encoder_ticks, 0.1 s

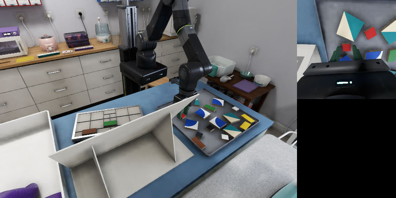R joints 14 53 75 0 52 -13, 596 -204 26, 0 0 -100, 1 100 0, 37. Torso joints 495. Base. Camera 944 -711 541, -62 52 -58, 64 77 1
2210,2656,2899,2045,2635,1895,37,495,0,0,2048

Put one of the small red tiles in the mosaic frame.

2209,2659,2900,2046,2631,1896,37,495,0,0,2048
